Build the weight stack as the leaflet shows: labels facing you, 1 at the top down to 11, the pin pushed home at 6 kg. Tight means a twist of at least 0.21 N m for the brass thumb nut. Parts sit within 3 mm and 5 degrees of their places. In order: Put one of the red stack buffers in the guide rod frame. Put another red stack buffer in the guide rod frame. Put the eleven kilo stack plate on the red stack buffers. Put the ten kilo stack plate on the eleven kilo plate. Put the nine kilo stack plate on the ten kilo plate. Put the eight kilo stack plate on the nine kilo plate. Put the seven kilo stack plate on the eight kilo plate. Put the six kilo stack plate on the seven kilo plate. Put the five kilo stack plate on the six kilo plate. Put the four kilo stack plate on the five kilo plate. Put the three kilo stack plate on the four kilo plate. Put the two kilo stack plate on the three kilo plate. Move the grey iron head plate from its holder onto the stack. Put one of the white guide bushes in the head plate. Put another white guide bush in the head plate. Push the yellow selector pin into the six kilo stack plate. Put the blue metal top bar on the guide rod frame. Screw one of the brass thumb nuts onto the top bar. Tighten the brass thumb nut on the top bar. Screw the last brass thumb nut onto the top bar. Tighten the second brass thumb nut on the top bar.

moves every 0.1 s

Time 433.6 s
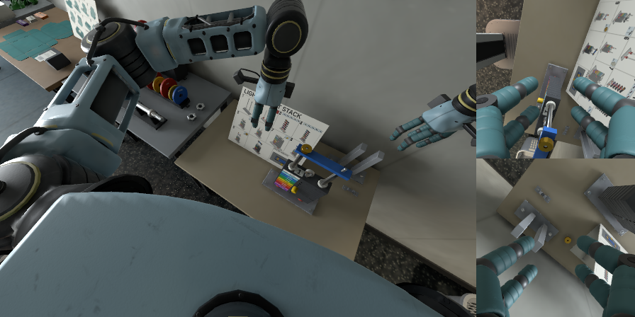C563 R620598313500600500402500482044t518470631i519530631m481530631r481470631e616555237 L511590328498600497528503596037t519527631i519474631m481473631r481526631e439546327

L433514531501478500500e437507491
L433514531502478500500
L435514530503479499500
L444512525503482500500
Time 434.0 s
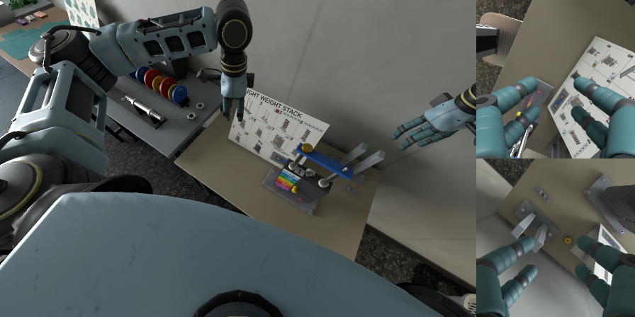C563 R620596313500600500402500482044t518470631i519530631m481530631r481470631e617554237 L490593339500600499503501600037t519527631i519474631m481473631r481526631e418547323

L457510518502485500500
L475506511
hold
hold
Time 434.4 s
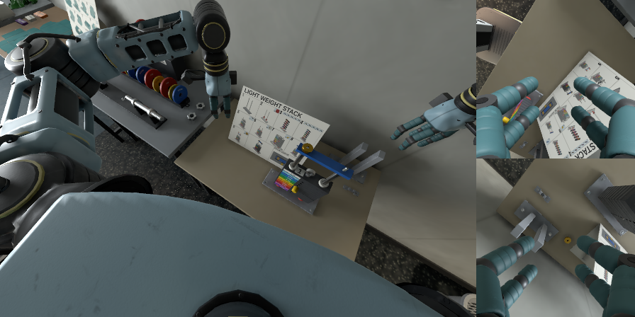C563 R620596313500600500402500482044t518470631i519530631m481530631r481470631e617554238 L481595343500600500493500600037t519527631i519474631m481473631r481526631e409548319

L499500499
hold
hold
B502496505
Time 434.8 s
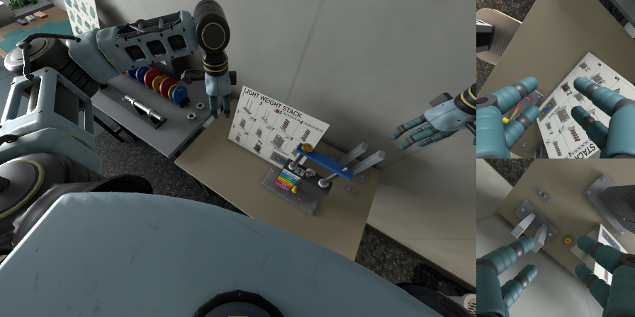C563 R620596313500600500402500482044t518470631i519530631m481530631r481470631e617554238 L481595343499600500493500600037t519527631i519474631m481473631r481526631e409548319

L499499499 B509486517
B518473533
B524465543
B524466542
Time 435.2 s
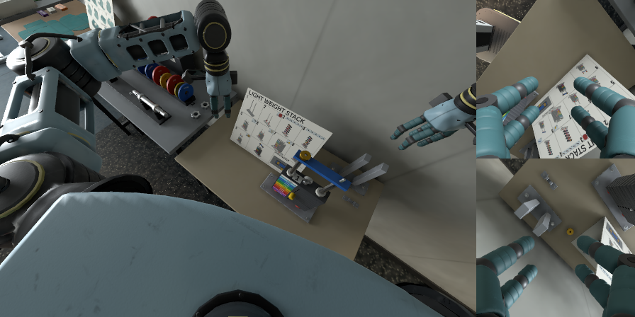C563 R620596314500600500402500482044t518470631i519530631m481530631r481470631e615554236 L482595343499600500493500600037t519527631i519474631m481473631r481526631e410548321

B518475531
hold
hold
hold
